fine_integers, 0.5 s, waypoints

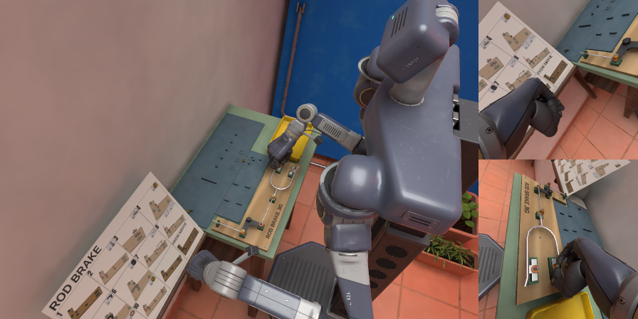R 313 -162 21, 0 0 -100, 55 84 0, 0, tips 18 35 106, 19 56 108, 7 43 68, -10 41 60, -21 40 54. L 362 338 66, -1 0 -100, -90 43 1, 0, tips 21 -44 80, 18 -47 124, 6 -44 74, -10 -40 66, -22 -39 60. Base. Camera 138 635 1005, 26 -59 -76, -92 -39 0
31289,-16155,2103,8951,30082,-18,0,1777,3490,10598,1921,5594,10786,665,4324,6755,-995,4064,6005,-2068,3966,5446,36164,33819,6580,16731,-26543,-64,0,2099,-4433,8019,1767,-4700,12430,578,-4356,7428,-988,-4020,6625,-2222,-3853,5967,0,0,0

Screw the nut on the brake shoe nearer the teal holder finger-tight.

31266,-16258,2084,12166,28964,-4,0,1838,4504,10098,2056,4561,10205,666,4426,6566,-991,4154,5823,-2068,3966,5246,36163,33803,6585,16730,-26542,-67,0,2088,-4407,8039,1756,-4765,12478,577,-4354,7417,-990,-4020,6615,-2193,-3853,5991,-24,-19,-4
